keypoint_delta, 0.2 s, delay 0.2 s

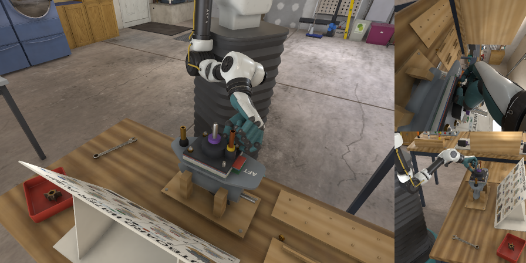R 96 367 406, -49 69 -53, 73 0 -68, 6, tips 16 31 106, 18 61 107, 7 43 70, -10 40 63, -21 40 56. Base. Camera 562, 1 61 79, 100 -1 0

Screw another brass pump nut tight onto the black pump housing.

R490500509527499474522499488t502504501i500497501m500500504r500500504l500499504 B500500500
